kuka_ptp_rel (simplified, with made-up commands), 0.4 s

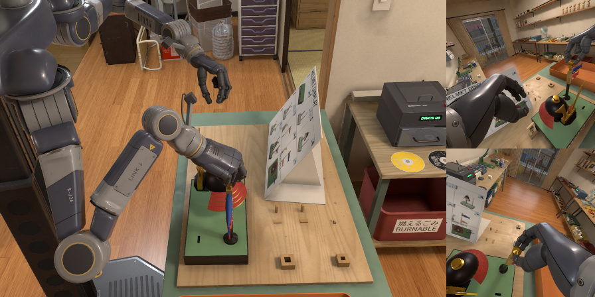R joints 75 45 -77 127 30 -90 59, 441 -237 303, 14 27 -95, 91 -42 1, 15, tips 15 30 124, 24 62 126, 7 60 125, -10 43 56, -22 42 51. L joints 60 86 -101 111 88 -24 24, 463 64 329, -3 -49 -87, -83 49 -25, 19, tips 15 -30 125, 24 -63 125, 6 -63 126, -10 -40 66, -21 -39 60. Torso joints 715. Base. Camera 310 -951 975, 13 77 -63, 98 -19 -3

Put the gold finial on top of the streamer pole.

R: PTP_REL {A1 0.06, A2 -0.61, A3 -1.41, A4 0.22, A5 -2.10, A6 0.01, A7 0.58}
R: GRIP(0.5)
L: GRIP(18.9)
